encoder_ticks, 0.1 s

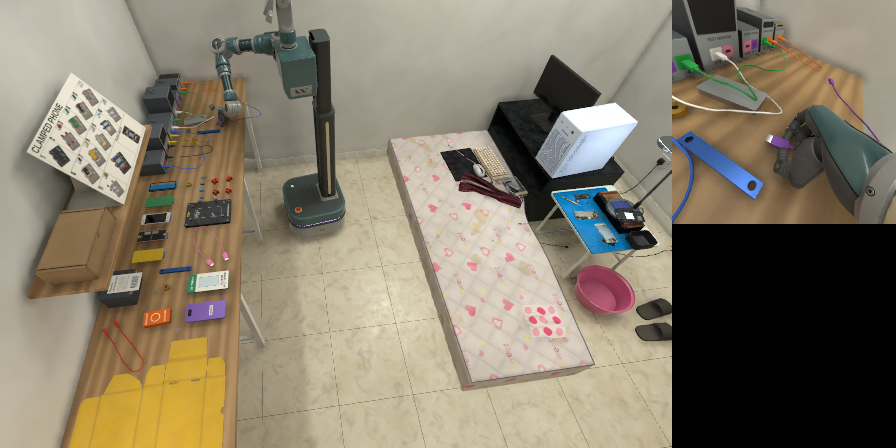R joints 83 29 -127 111 -135 99 10, 473 -168 -1, 41 -4 -91, 8 -99 7, 3, tips 17 33 106, 18 58 109, 7 45 62, -10 43 55, -22 42 50. Torso joints 701. Base. Camera 262 1647 1305, -15 -58 -80, -97 26 -1
2988,2380,604,3316,511,3170,2159,3,17,33,106,18,58,109,7,45,62,-10,43,55,-22,42,50,701,0,0,2048

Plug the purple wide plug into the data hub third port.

2981,2377,602,3306,509,3164,2159,0,19,44,102,21,48,103,7,45,62,-10,43,55,-21,42,51,701,0,0,2048
